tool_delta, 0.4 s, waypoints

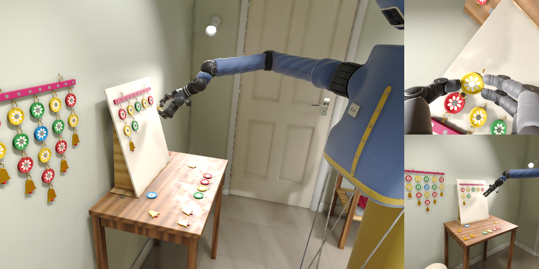R -207 389 1398, -78 60 18, 14 44 -89, 39, tips 0 -31 159, 15 30 160, -15 30 160. Base. Camera 720, 2 35 94, 100 -6 0

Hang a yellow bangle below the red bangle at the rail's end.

R499500502500500500485t500509496i500491497m500491497 B500500500
